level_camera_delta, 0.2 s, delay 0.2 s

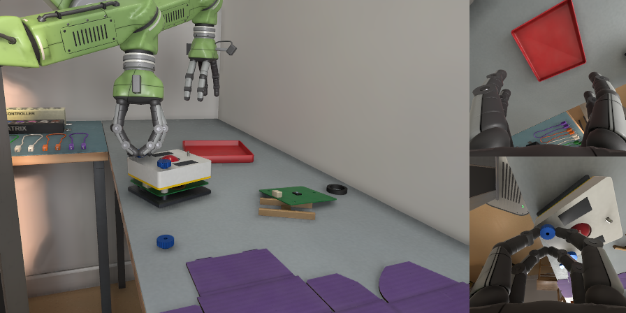R -176 178 684, 3 98 -21, 99 0 15, 19, tips 19 -17 146, 18 18 146, -18 6 146, -18 -5 146. L -85 100 1041, 0 100 0, -24 0 -97, 126, tips 18 74 147, 18 -74 147, -18 -74 147, -18 74 147. Base. Camera 270, 1 26 97, 100 -4 0

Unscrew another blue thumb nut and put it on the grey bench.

R512501508501392500485t500512496i500487495m500486493r500515493 L500500500500500500500 B500500500
